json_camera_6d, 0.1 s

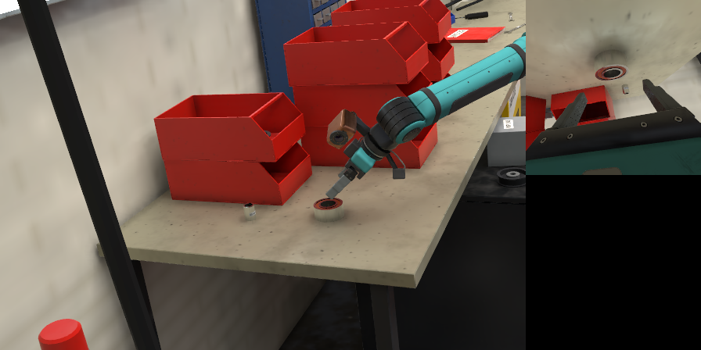R 179 21 1730, -56 64 52, -35 39 -85, 100. Camera 751, -15 -92 -36
{"arm": {"position": [0.179, 0.021, 1.730], "rotation": [0.748, 0.664, -0.004, -0.350, 0.389, -0.852], "gripper": 0.100}}

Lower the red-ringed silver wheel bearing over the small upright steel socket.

{"arm": {"position": [0.167, 0.050, 1.749], "rotation": [0.747, 0.665, -0.003, -0.349, 0.389, -0.853], "gripper": 0.100}}
